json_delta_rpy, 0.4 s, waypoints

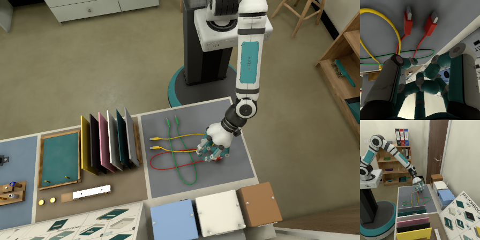R 642 -219 78, 33 -60 -73, 62 -45 65, 24, tips 0 -22 146, 26 -8 108, 11 15 147, -11 15 147, 20 6 94. Base. Camera 859 -324 927, -40 4 -91, 19 98 -4

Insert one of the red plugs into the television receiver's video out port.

{"arm": {"position": {"x": 2.7, "y": 10.3, "z": -3.7}, "rotation": {"roll": 11.0, "pitch": -4.8, "yaw": -22.5}, "grip": 0.14, "index": {"index_x": 0.2, "index_y": 0.1, "index_z": 0.4}, "middle": {"middle_x": -0.1, "middle_y": -0.3, "middle_z": -0.1}, "ring": {"ring_x": 0.1, "ring_y": -0.3, "ring_z": -0.1}, "little": {"little_x": 0.1, "little_y": 0.1, "little_z": -0.3}}, "base": {"forward": 0.2, "left": -0.1, "turn_left": 0.0}}
